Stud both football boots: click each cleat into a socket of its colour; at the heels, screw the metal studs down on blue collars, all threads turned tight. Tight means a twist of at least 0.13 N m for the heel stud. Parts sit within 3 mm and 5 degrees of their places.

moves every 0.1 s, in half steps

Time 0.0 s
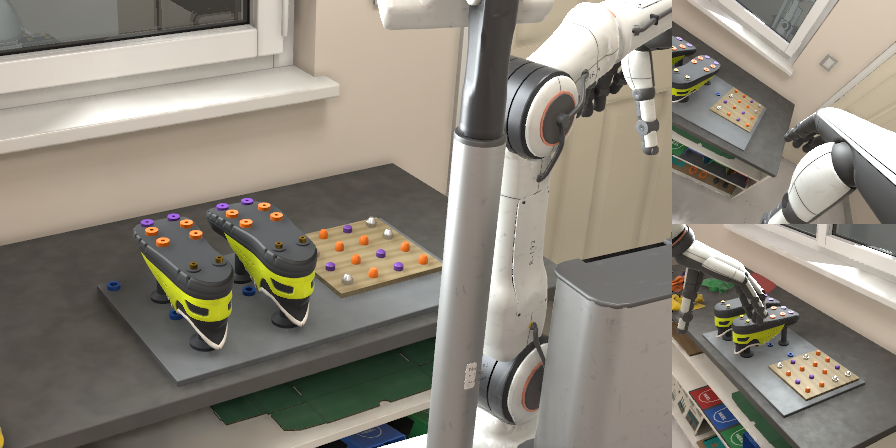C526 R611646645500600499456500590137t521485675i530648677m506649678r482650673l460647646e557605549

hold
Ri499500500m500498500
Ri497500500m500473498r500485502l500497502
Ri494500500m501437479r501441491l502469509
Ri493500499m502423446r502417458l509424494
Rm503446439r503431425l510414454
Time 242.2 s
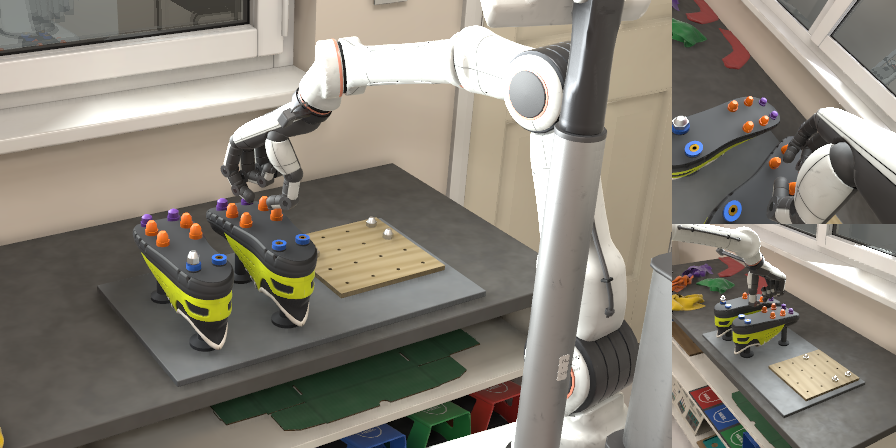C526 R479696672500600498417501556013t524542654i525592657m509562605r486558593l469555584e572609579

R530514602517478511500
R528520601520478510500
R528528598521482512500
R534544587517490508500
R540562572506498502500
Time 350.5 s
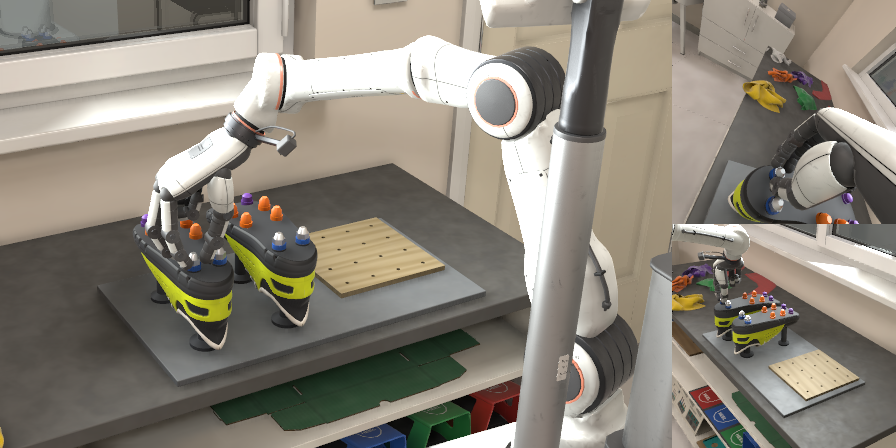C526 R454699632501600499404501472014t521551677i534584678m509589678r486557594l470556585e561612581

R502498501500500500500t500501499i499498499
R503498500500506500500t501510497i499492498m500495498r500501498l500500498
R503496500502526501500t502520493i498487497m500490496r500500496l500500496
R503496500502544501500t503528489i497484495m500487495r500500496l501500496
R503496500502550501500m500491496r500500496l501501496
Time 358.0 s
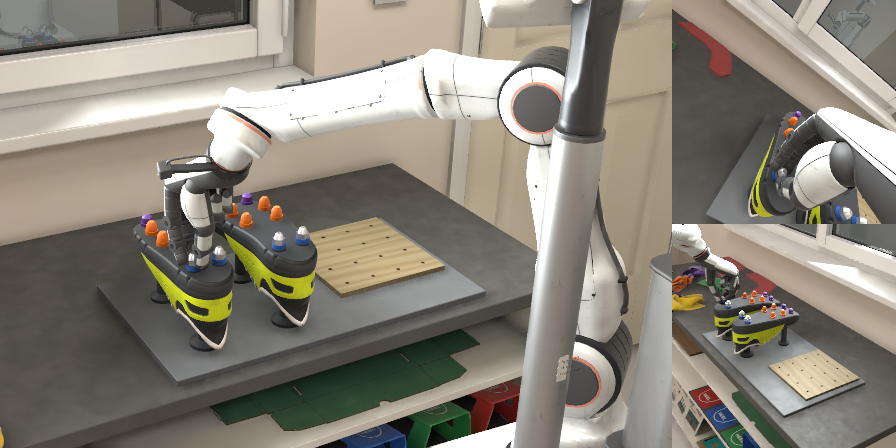C526 R453699631500600499450501587005t513555675i534577677m509585679r486561579l469560572e568608567

R505498504500584497500t520525490m498479489
R505498504500590497500
R506498505500564497500
R502498501500528497500t522526490i497488496m500485493
R500500500i497487495m500488494
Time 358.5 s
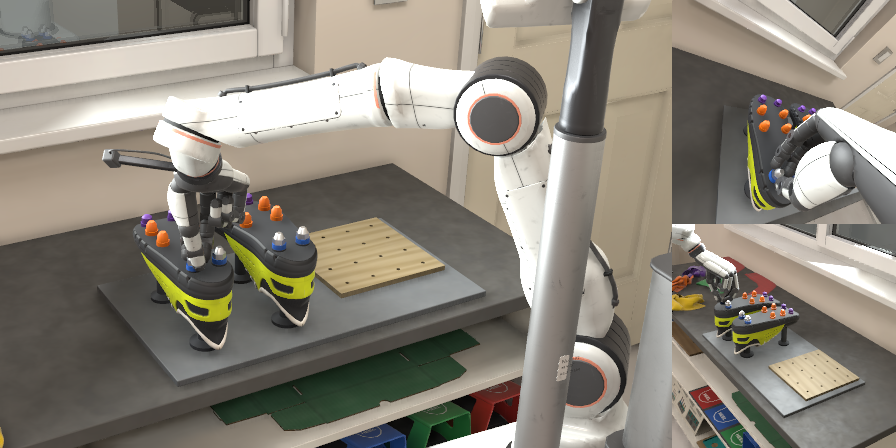C526 R454699632500600500505500600004t514554675i534580677m508579676r486561579l469560572e555612569

hold
Rt517523492i496489496m500490495
R500498500t508510497i498495498m500496498
Rt500499500i500501500m500501500
R500496500i500501500m500501500
R500494500t501498500i500502500m500502500
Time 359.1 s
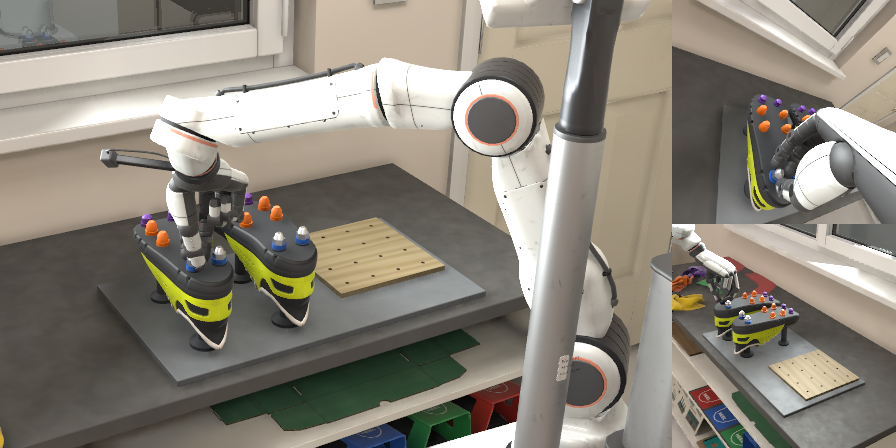C526 R454698632501600500506500600008t512552675i535582678m508580677r486561579l469560572e554613569

R501486498t502498500i500502500m500503500
R503478500t502496500i500504500m500505500r500500501l500500501
R504478498497496500500t505492501i500507500m500508501r500496504l500500504
R503486500497490500500t506493501i499506500r500497509l501497507
R504490501500480500500t505495501m501504501r500499506l501496508
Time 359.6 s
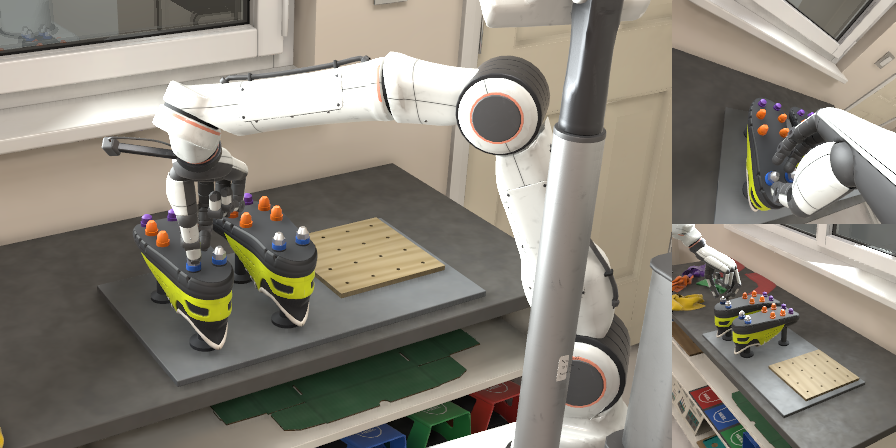C526 R454695632501600499503501600023t517545676i535589678m508589677r486557584l469559576e555612569

R506492499500472500500t503498500r500500504
R508492499500468500500t502499500r500500503l500500502
R509492502499464502500l501500503
R510492503500464503500r500500503
R512492504500464503500r500500503
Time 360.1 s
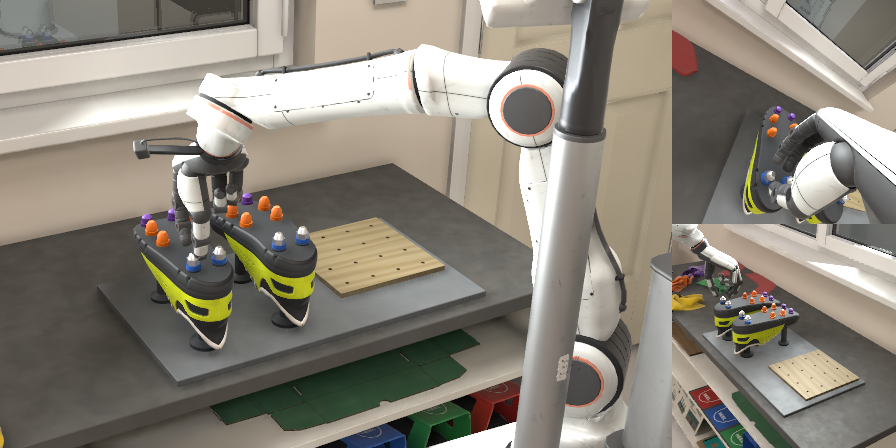C526 R455693632501600500469501595026t521543676i534590678m509590678r486557591l470556583e564609567

R512494504499464502500r500500503l500500501
R511496506499462502500
R511496506500464503500
R512496504500464503500
R512498504502464501500
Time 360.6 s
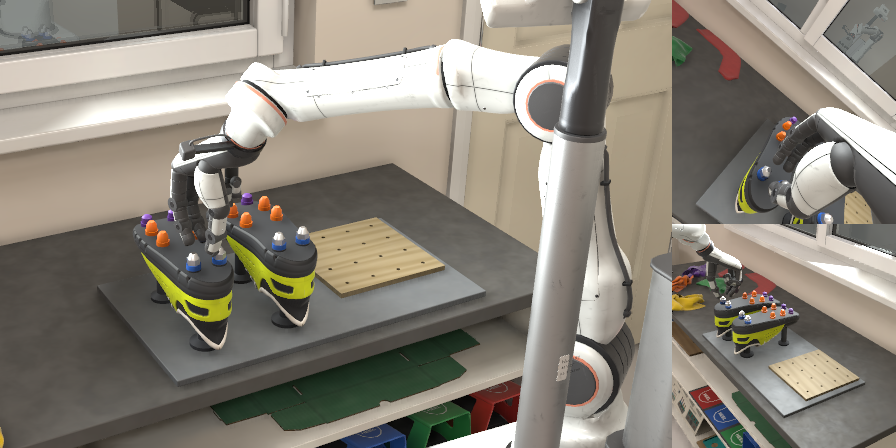C526 R457693633501600500441501580026t521543676i534590678m509590678r486557593l469556584e572607566

R511498506499464502500
R512498504499462502500
R512498507499464502500
R512498507499464502500
R511500506499464502500
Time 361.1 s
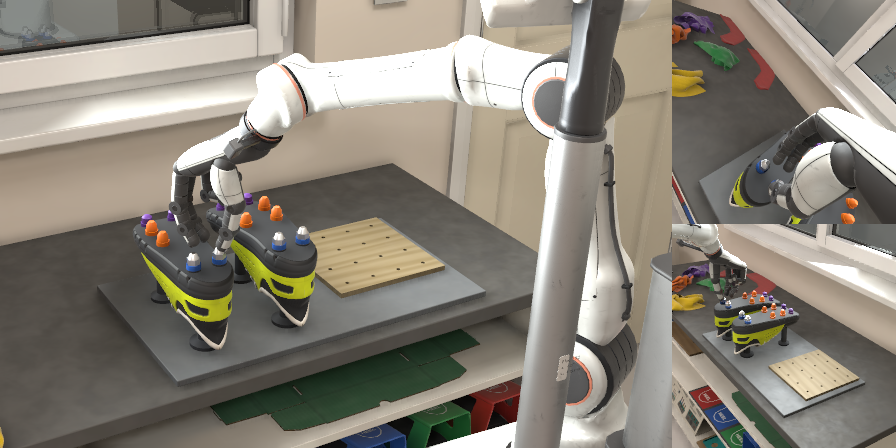C526 R460693635501600500415501552026t521543676i534590678m509590678r486557593l469556584e575606567

R511500506500464503500
R511500506499464502500
R512500504499462502500
R509502505499464502500
R509502505499464502500
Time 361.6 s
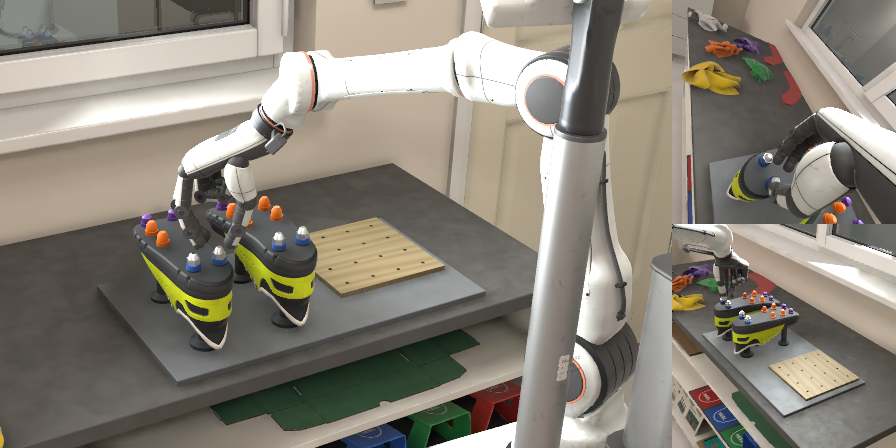C526 R462693636500600500402500520026t521543676i534590678m509590678r486557593l469556584e574607570

R510504503498462499500
R509504505498464499500
R509506505497464500500
R509504505499464502500
R506506502499466502500
